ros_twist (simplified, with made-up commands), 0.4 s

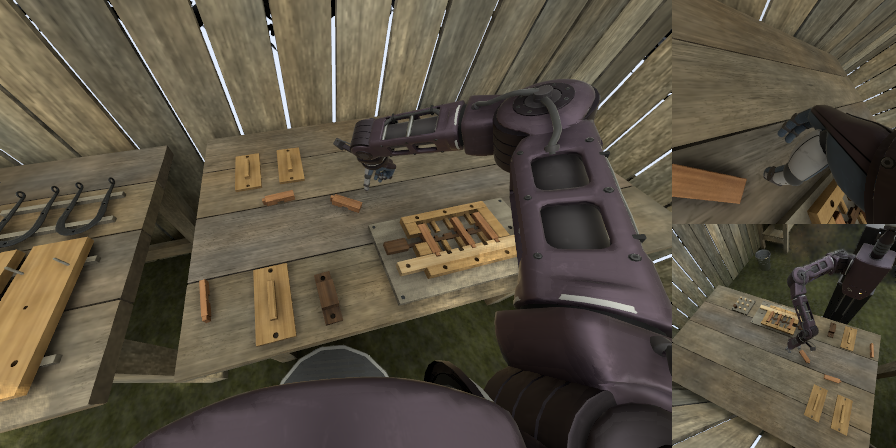R 586 -146 79, -6 7 -100, 70 -70 -10, 44, tips 13 11 105, 20 68 106, 5 68 106, -9 34 55, -18 32 50. Base. Camera 124 -7 536, 58 -4 -82, -7 -100 0

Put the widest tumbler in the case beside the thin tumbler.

twist: {linear: {x: -0.029, y: 0.135, z: -0.008}, angular: {x: -0.12, y: -0.14, z: 0.56}}
gripper: {position: 0.044}
thumb: {thumb_x: 0.000, thumb_y: 0.000, thumb_z: 0.000}
index: {index_x: 0.000, index_y: 0.000, index_z: 0.000}
middle: {middle_x: 0.000, middle_y: 0.000, middle_z: 0.000}
ring: {ring_x: 0.000, ring_y: 0.000, ring_z: 0.000}
little: {little_x: 0.000, little_y: 0.000, little_z: 0.000}
cmd_vel: {linear: {x: 0.000, y: 0.000}, angular: {z: 0.000}}
